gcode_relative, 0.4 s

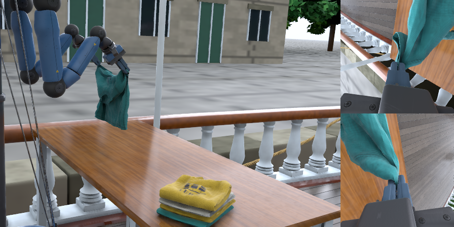R 475 -181 407, 67 -1 -75, 75 -1 67, 7. L 478 176 408, 67 -1 -74, -74 2 -67, 2. Base. Camera -459 -2015 612, 54 82 -20, 84 -54 6

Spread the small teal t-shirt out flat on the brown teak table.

T1 G91 G1 X0.2 Y-4.4 Z-0.4 A0.0 B0.0 C0.0 S7.3
T2 G91 G1 X0.3 Y4.5 Z0.6 A0.0 B0.0 C0.0 S0.0
